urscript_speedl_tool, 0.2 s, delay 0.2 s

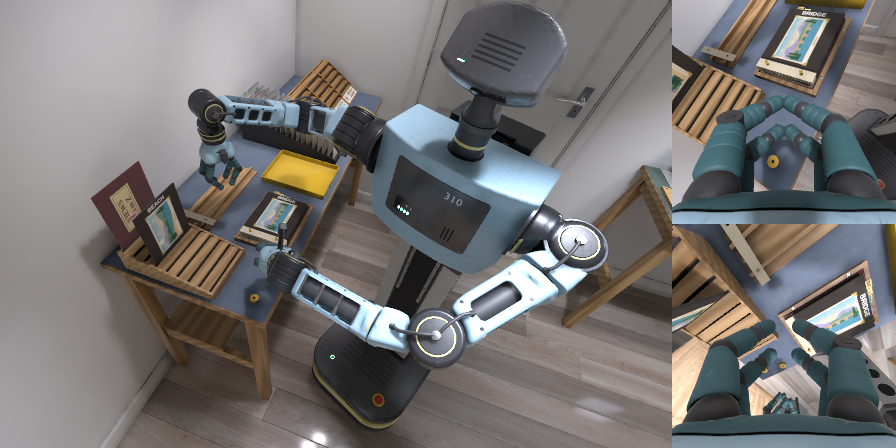R -250 653 736, 3 100 0, 77 -2 64, 16, tips 19 -16 131, 19 16 131, -19 16 131, -19 -16 131. L -94 728 547, -26 66 71, 96 23 14, 0, tips 19 6 130, 19 -7 130, -19 -6 130, -19 7 130. Base. Camera 1667, 8 73 67, 99 -11 0

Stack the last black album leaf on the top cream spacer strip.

speedl(in_tool([-0.081, -0.186, -0.045, -0.05, -0.05, 1.18]), a=5) # right
rq_move(217) # right
set_thumb([0.000, 0.000, 0.000]) # right
set_index([0.000, 0.000, 0.000]) # right
set_middle([0.000, 0.000, 0.000]) # right
set_ring([0.000, 0.000, 0.000]) # right
speedl(in_tool([0.000, 0.000, 0.000, 0.00, 0.00, 0.00]), a=5) # left
rq_move(255) # left
set_thumb([0.000, 0.000, 0.000]) # left
set_index([0.000, 0.000, 0.000]) # left
set_middle([0.000, 0.000, 0.000]) # left
set_ring([0.000, 0.000, 0.000]) # left
set_base([0.000, 0.000, 0.00])
